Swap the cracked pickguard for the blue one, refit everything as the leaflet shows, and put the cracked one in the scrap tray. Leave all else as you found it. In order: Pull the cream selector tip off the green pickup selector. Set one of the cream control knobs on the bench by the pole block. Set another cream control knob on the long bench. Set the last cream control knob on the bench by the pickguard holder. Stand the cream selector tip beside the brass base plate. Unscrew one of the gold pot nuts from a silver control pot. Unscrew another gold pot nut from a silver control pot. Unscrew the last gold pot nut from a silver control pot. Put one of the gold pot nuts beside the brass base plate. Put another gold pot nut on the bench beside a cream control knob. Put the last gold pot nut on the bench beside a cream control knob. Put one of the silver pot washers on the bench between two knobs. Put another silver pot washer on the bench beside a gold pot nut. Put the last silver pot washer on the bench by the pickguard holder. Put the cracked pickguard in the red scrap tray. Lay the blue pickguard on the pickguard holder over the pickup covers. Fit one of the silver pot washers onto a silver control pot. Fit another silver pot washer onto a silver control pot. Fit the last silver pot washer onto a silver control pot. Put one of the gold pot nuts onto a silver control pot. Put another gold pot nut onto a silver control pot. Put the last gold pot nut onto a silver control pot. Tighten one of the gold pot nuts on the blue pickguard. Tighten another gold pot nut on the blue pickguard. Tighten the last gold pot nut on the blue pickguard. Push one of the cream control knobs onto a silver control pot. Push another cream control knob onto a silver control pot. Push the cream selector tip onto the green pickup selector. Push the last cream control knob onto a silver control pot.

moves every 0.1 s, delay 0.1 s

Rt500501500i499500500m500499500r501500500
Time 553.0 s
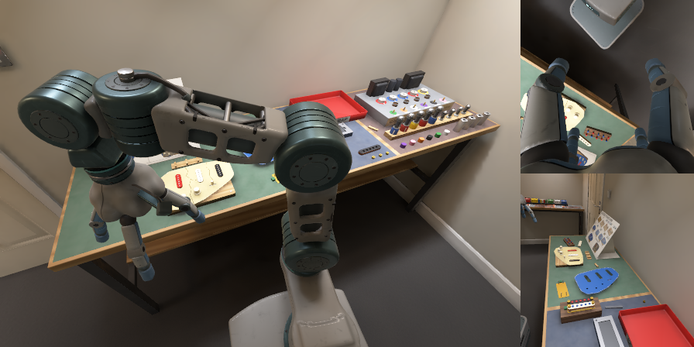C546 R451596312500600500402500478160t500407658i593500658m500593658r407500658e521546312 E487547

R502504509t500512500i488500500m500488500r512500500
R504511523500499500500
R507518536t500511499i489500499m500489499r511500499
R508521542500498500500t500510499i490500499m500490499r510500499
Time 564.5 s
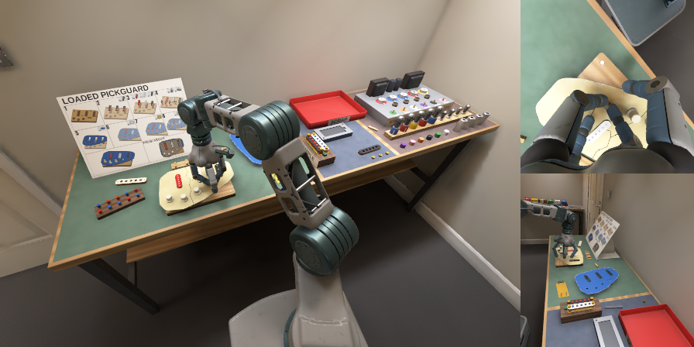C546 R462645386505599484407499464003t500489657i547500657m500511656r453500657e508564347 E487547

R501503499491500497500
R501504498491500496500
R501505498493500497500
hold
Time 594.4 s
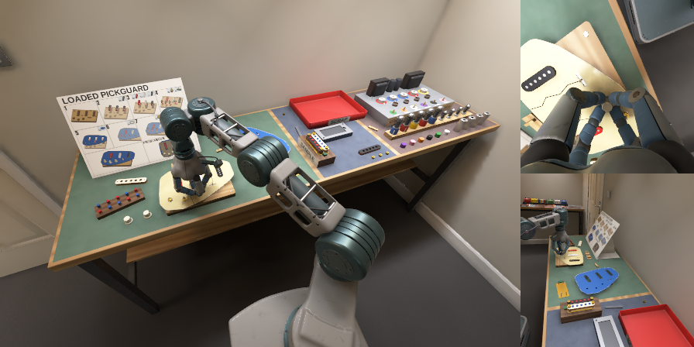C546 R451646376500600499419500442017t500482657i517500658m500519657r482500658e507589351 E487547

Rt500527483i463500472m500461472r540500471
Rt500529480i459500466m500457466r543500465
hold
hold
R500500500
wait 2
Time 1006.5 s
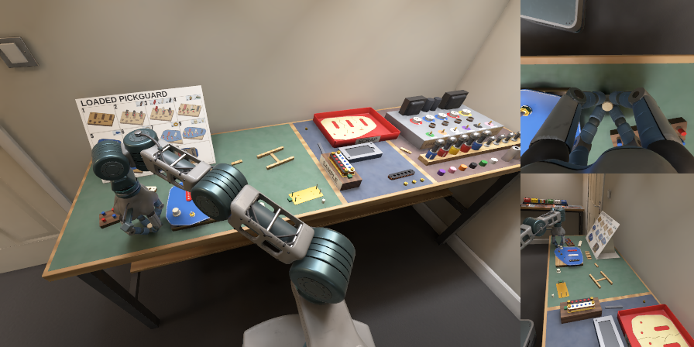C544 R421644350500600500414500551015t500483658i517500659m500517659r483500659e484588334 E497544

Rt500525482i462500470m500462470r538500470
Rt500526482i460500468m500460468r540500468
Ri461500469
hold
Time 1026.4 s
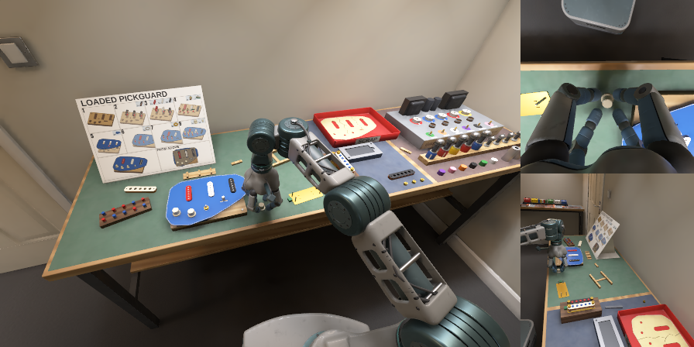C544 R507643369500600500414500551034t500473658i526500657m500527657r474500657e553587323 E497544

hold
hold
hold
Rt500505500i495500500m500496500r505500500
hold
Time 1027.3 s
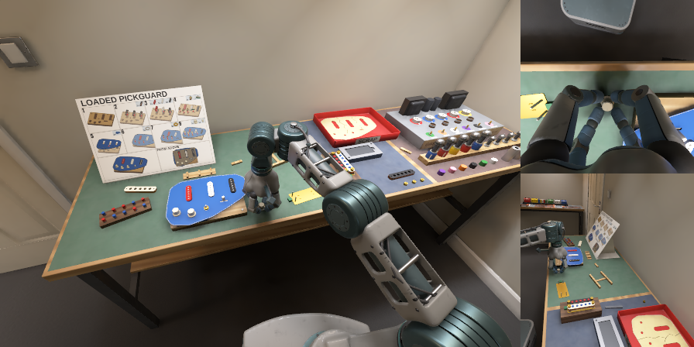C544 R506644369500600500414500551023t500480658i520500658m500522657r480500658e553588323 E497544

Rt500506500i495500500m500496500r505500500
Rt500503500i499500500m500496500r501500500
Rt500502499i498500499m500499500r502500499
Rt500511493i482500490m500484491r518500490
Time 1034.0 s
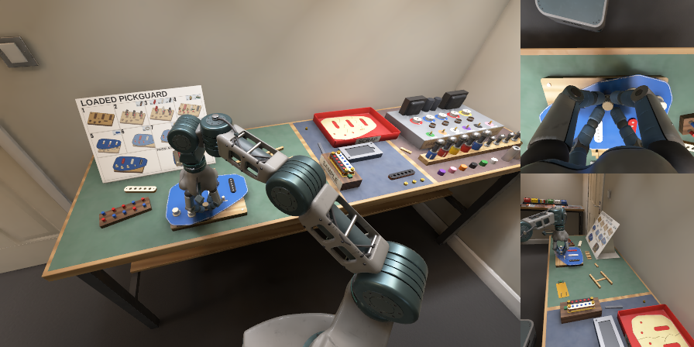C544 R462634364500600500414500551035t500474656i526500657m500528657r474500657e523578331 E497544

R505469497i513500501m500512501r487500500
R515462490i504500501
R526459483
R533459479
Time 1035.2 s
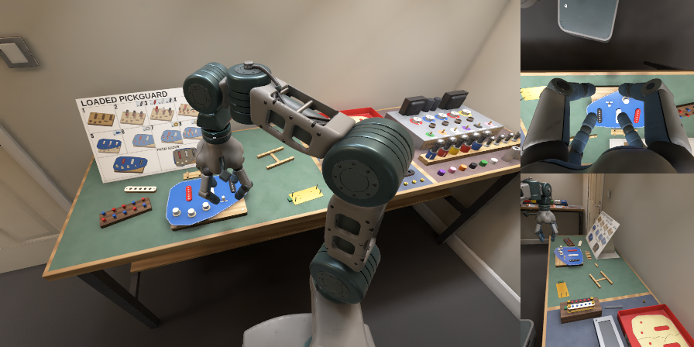C544 R483603350500600500414500551060t500460657i539500658m500540658r461500657e542547311 E497544

hold
hold
hold
hold
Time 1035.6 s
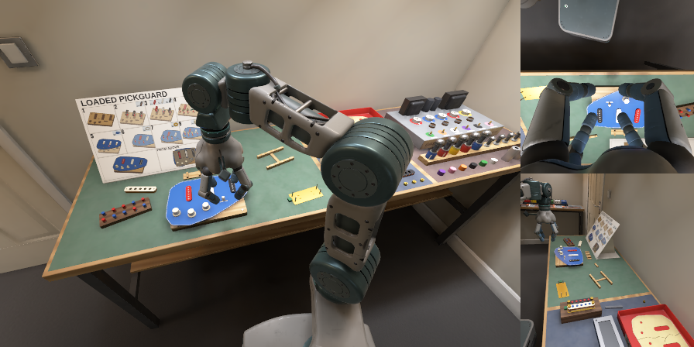C544 R483603351500600500414500551060t500460657i539500658m500540658r461500657e541547311 E497544

hold
hold
hold
hold
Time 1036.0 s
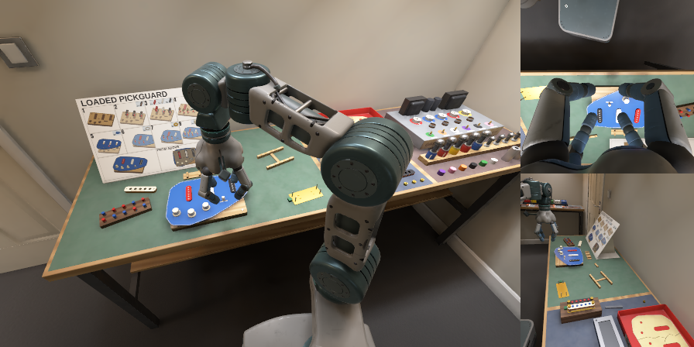C544 R483603351500600500414500551060t500460657i539500658m500540658r461500657e541547311 E497544

hold
hold
hold
hold
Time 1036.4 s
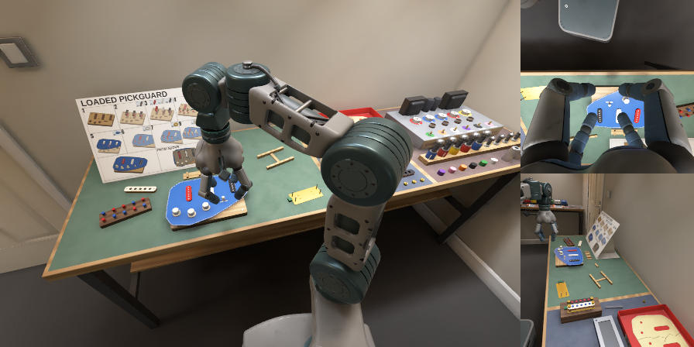C544 R483603351500600500414500551060t500460657i539500658m500540658r461500657e541547311 E497544

done
